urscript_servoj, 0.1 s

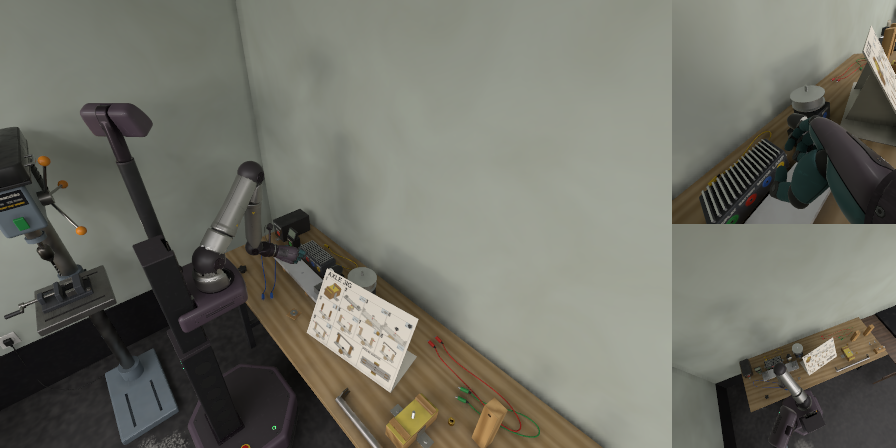R joints -20 51 8 133 46 -68 60, 482 81 179, 71 30 -63, 42 -91 4, 14, tips 17 27 106, 17 67 108, 6 44 74, -10 40 66, -21 39 60. Torso joints 805. Base. Camera -150 -1053 1229, 49 66 -57, 79 -62 -3
servoj([-0.3431, 0.8834, 0.1411, 2.3294, 0.8033, -1.1927, 1.0465])
rq_move(219)
set_thumb([0.017, 0.027, 0.106])
set_index([0.017, 0.067, 0.108])
set_middle([0.006, 0.044, 0.074])
set_ring([-0.010, 0.040, 0.066])
set_little([-0.021, 0.039, 0.060])
set_torso([0.805])
set_base([0.000, 0.000, 0.0000])

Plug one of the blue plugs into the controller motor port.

servoj([-0.3466, 0.8831, 0.1465, 2.3110, 0.8409, -1.1675, 1.0176])
rq_move(218)
set_little([-0.021, 0.040, 0.060])
set_base([0.000, 0.000, 0.0001])
